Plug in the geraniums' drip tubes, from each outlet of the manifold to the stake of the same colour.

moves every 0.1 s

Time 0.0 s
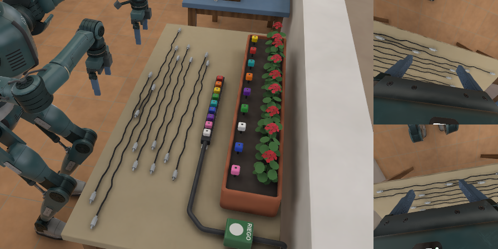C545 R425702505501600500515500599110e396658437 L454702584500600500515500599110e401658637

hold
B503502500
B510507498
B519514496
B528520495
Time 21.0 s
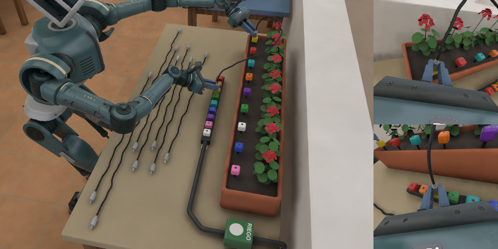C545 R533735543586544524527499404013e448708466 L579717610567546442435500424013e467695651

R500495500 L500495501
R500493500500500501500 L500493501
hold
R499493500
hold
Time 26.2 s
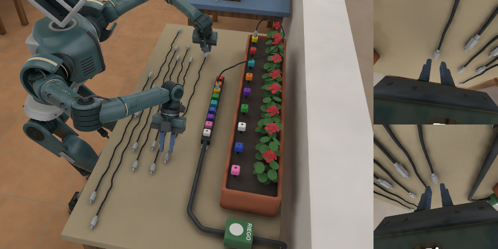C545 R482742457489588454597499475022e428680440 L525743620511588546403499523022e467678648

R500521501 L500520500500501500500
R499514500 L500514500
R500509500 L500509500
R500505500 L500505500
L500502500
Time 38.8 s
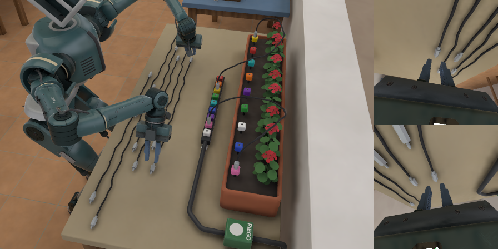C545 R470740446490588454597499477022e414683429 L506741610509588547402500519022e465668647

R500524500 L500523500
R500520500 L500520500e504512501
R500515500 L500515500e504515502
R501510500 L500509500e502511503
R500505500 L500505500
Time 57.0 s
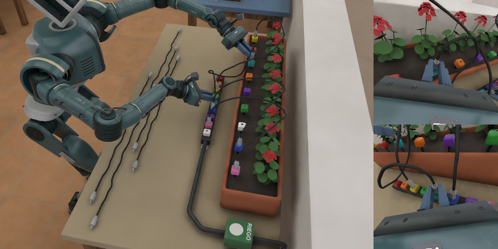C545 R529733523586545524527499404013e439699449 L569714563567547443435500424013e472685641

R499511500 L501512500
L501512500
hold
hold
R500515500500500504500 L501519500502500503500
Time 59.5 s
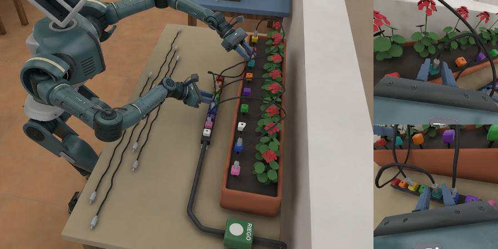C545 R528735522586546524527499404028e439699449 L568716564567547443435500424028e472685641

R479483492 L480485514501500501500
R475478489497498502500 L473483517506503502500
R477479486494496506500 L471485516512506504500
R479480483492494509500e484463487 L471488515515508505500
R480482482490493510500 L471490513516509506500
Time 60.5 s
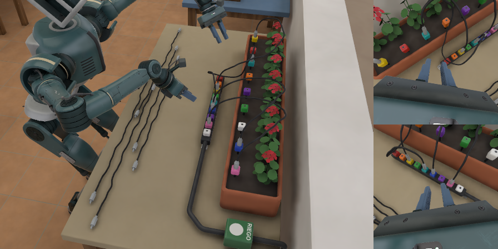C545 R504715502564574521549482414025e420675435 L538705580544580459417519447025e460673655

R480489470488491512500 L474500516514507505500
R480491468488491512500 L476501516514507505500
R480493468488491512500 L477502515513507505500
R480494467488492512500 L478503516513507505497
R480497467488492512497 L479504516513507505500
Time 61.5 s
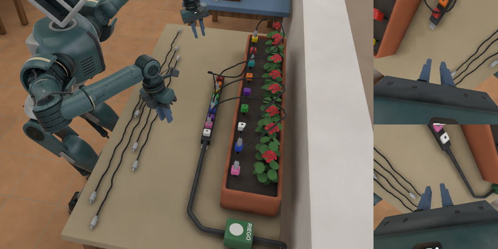C545 R482713467521598495581479445022e408669430 L514711598523597494404521481022e455668659

R476511472487491511500 L479516516514508505500e497497501
R475514473488492511500 L478519516515508505500
R475516476488492511500 L479520516516508505500
R476519480488492511500 L479522515516508506500
R477521483489493511500 L480524514516508506500
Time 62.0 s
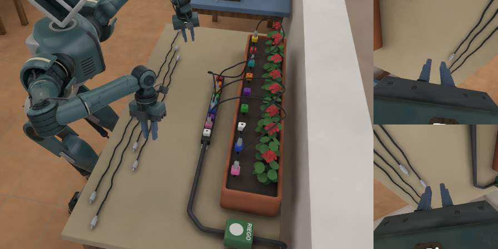C545 R469721454504597474591486462022e404671428 L503721606514597520401514501022e454668660

R477523486489493511500e498502498 L480525513516508506500
R477524489489493511500 L481526512515509506500
R478524492489493510500 L481526511515509506500
R479525494490493510500 L482526510515508505500
R482523496493495507500 L485523508511505504500
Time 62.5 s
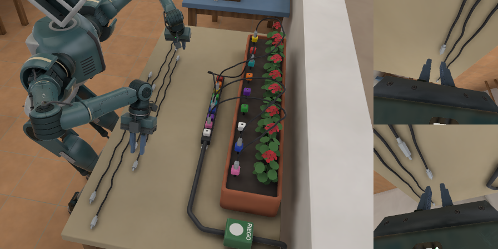C545 R457734449491589456597498476022e404674427 L493735613510589544402502519022e458669657

R486519498 L488520506506503503500
R492510500499500501500 L493511504502501501500e500500499
Le499498500
hold
R501500500
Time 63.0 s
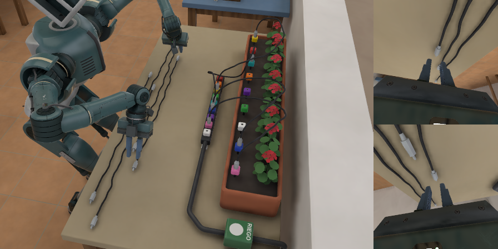C545 R454738449490588454597499476022e404676426 L491739614509588547402500520022e459670656

R500503500 L500502500
R500512499 L499512499
R500521499 L499522499
R500523499 L500524500
R500520500 L500520500
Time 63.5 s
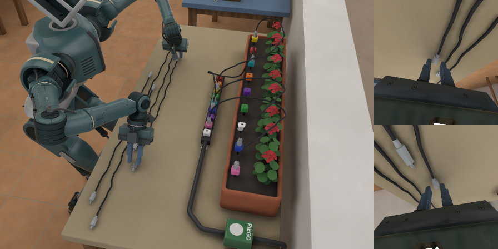C545 R454746449489588454597499476022e405679426 L490747614509588547402500520022e461673655

R500515501 L500514500
R500509500e502500501 L500509500
R500505500 L500505500
hold
L500503500
R500503500500500500478 L500503500500500500478
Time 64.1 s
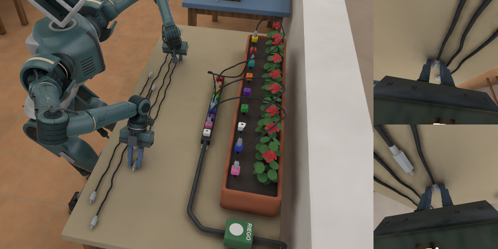C545 R454749449489588454597499476022e407679427 L491750614510588547402500520022e462675655

hold
hold
hold
hold
hold
R503495500502501499500 L501495499499499500500
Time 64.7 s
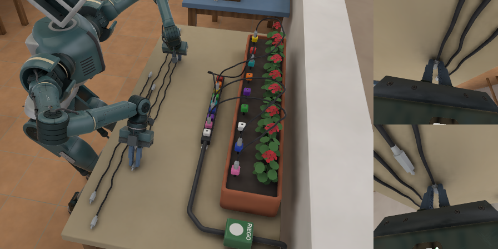C545 R454749449489588454597499476013e407679427 L490750614509588547402500520013e462675655

R505480502503502497500 L503480496497498499500
R507464503506504494500 L505465493493496497500e488486509
R511456504509506491500 L509457491488494496500e485487512
R517456503511508489500 L514458490485492495500e485490512
R523458503512508489500 L519461488485492495500
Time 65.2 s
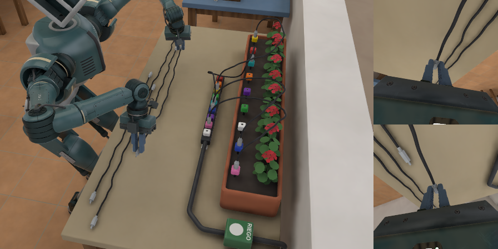C545 R460729451499595469593490465013e400675425 L495731609511595531401509509013e456670659

R527460502512508489500 L523463486485492495500
R530464501512508489500 L526466485485492495500
R534465501512509488500 L529469484485492494500
R536467501512509488500 L531471483485492494500
R537470501511508488500e508490506 L532474482485492495500
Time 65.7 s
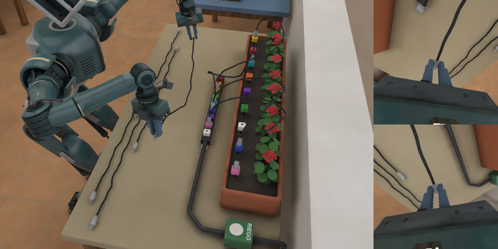C545 R477710451516598490583481448013e401671427 L510714601518598506402518490013e455667659

R539472502511508488500 L534475480485492495500
R541473503512509488500 L535477479485492494500
R541476503512509488500 L535480478485492494500e508495487
R541477504512508488500 L534482477485492494500
R542478507511508488500 L533482474485492494500
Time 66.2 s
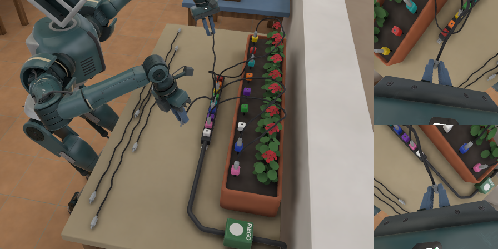C545 R499696453536593507569478431013e409668431 L529702589528594482407522470013e460665652

R542480510511508488500 L532484471485492494500
R542482514512508488500 L530485468485492494500
R541484519512509487500 L525488463484492494500
R538488525512509488500e514499510 L519491459484492494500
R534492530512508488500e512499509 L511496457484492494500
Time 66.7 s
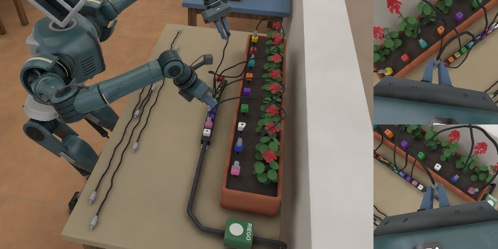C545 R521688463558580519553481417013e419667437 L542696569542582462416520450013e466666643

R530496534512508488500 L503501455484492495500
R527501537511508488500 L496508455484491495500
R525505538511508489500 L491514456484491494500e502499496
R524509535511507489500 L487521460485492494500e502500497
R526512532511507489500 L484525464484492495500
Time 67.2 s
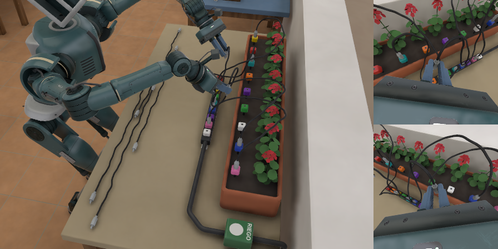C545 R535690482575561524537490408013e425669441 L538703546557564449427512433013e468666640

R528515526511507489500 L484532469484492495500
R528518520510507490500 L486536475484492495500
R526522514508506492500 L488538481487493496500
R524525510505503495500 L492538487491496498500
R521527505503501498500 L495535493496498499500
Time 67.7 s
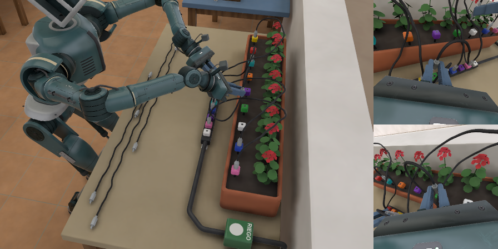C545 R550701491585547524528499404013e434675447 L532723535567548443435500424013e473680638

R515524501501501499500 L498530497e505522496
R509518499 L499520498e503512496
R504508499 L500509499e501505499
R501502499 Le500500500
hold
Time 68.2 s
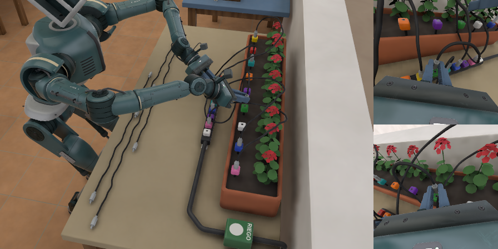C545 R553707491586546524527499404013e437680449 L531730535567548443435500424013e474687637

L501500500
hold
hold
hold
hold
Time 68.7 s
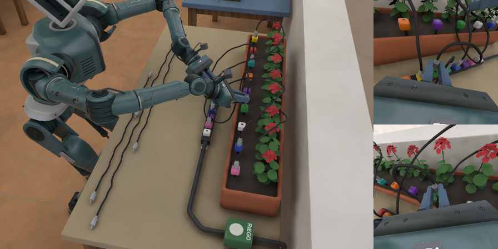C545 R553707491585546523527499404013e437680449 L531730535567548443435500424013e474687637

hold
hold
hold
hold
hold
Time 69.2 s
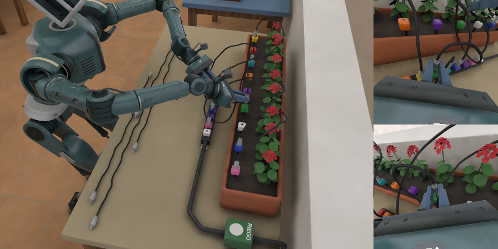C545 R553707491586546523527499404013e437680449 L531730535567548443435500424013e474687637

hold
hold
hold
hold
hold
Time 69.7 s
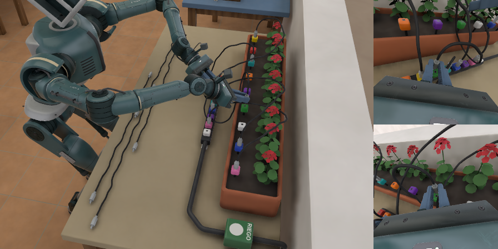C545 R553707491586546523527499404013e437680449 L531730535567548443435500424013e474687637

hold
hold
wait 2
R500504503 L499505497
R499508506 L497509494
R500510505 L498510495499500500500
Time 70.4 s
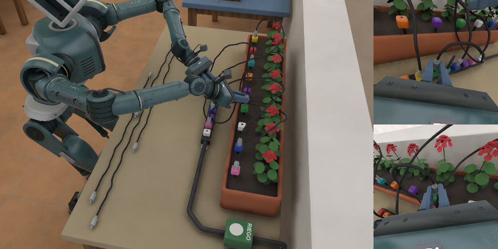C545 R553709492586546523527499404013e437680449 L531732533567548444435500424013e475688636

R500509502 L499508498
R500507500 L500507500
R500506500 L500506500
R500509500 L500509500501500500500
R500512500 L501512500
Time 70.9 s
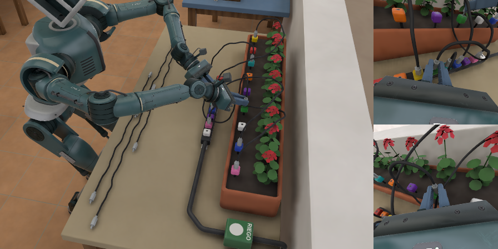C545 R553712493586546524527499404013e438682449 L530735533567547443435500424013e475691636

R500512499 L501512500
hold
hold
hold
hold
R500518499499500504500 L502516500502500503500
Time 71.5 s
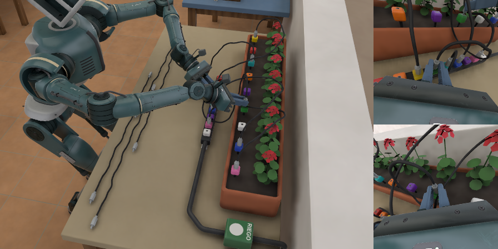C545 R553713493587544524527499404013e438683449 L530736533568546443435501424013e475693636

R500525499499500505500 L502522500e502504495
R500531500 L502528500502499503500e502508495
R500537500e504509503 L502533500e501511495
R500537499498501509500e504502505 L502530500504500506500
R500534499497500513500e506498508 L501530500507500509500
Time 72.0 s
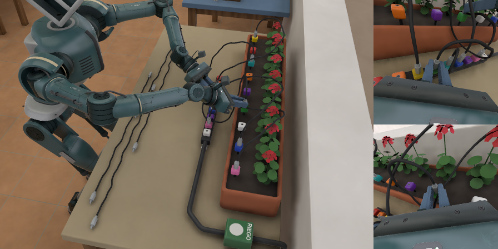C545 R553714493587544523527498404013e438683450 L530737533568545442435501424013e475694635

R500534499498500511500e506500507
R500531499500500507500 L501528500504500506500
R500520499500500504500 L501518500502500504500
R500508499500500503500 L501508500502500503500
R500500499500500502500 L501500500501500502500
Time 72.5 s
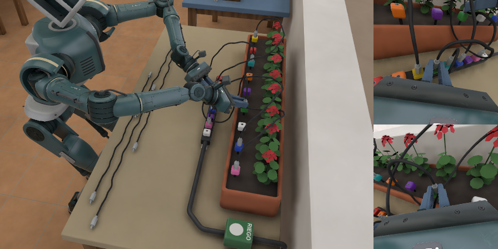C545 R553715493586545524527499404013e438682450 L530737533568546443435500424013e475693636

R500495499 L501495500
R500494499 L501494500
hold
hold
R499497499501500499515 L500497500499500498515
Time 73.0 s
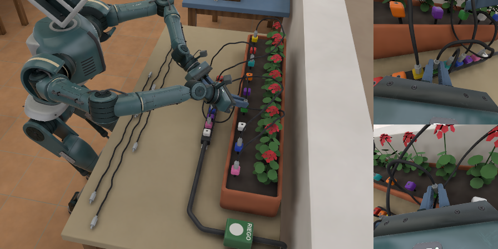C545 R553715493585547524527499404013e438681450 L531737533567548443435500424014e475692635

R499500499 L500500500
L499505501e500500500
R499504500 L499503501e500496500
R488494498 L492492508e496495510
R476486495499500500500 L484483516501500501500e492490518
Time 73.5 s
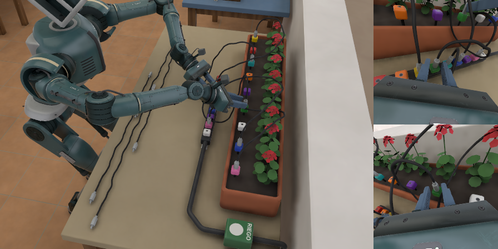C545 R550712492586546524527500404028e436680448 L529735535567547443435500424028e475691637

R468483494495498504500 L481478522504502502500e488477522
R465484495492495508500 L483477524508504503500
R464488496490492511500 L486478526511506504500
R464491497489491512500e482482491 L488479527514507504500
R464493497488491512500 L489482529515507505500
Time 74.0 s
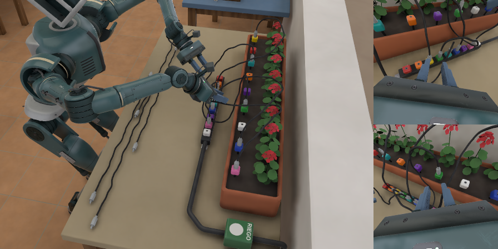C545 R531705489574563524539489408028e426671440 L521723549559561447428510431028e466675648

R464494496488491512497 L490483531515508505500
R464496496488491512500 L491484534515508506500
R465498494488492511500 L492486536516508506497
R466499494489492511500 L492488537516508506500
R467499493489493511500 L492490538516509505500
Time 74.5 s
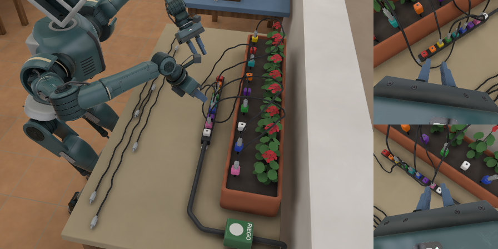C545 R512704486556581518556480419025e418666437 L516715568545580460418519446025e456666656

R468501492489493511500 L492491539516509505500e487496511
R470502491490493510497 L492493539516509506500e489495508
R471503490490493510500 L493495539516508506500
R471505491490493510500 L493498539516508506497
R471506491490493510500e492493499 L493500540516508505500
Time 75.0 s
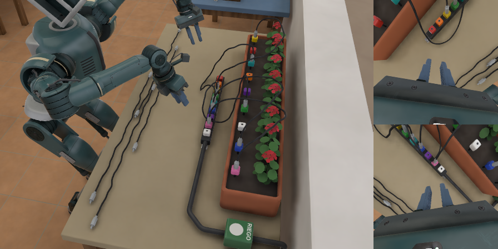C545 R495705482538592508569477432022e413663436 L512712590530593479408522467022e450665662

R472508490490493510500 L492501540516508505500
R472509490489493510500 L491503540516508506500
R471511490489493511500 L490506539516508506500
R470514490489492511500 L489508539517508505500e493500506
R471516491489492511500 L488511537516508505500e492500506
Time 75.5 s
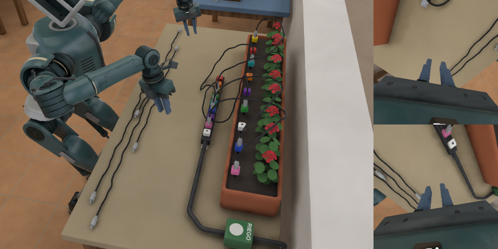C545 R480711477520598492582479447022e410661435 L506714611519598503403520488022e446666666

R471518491489492511500 L487514534516508505500
R471520492488492511500 L485517533516508506500
R472522493488492511500 L485518530515508506500
R473524494488492512500 L484521527515508505500e498515508
R474525495488492512500 L483524524515508505500
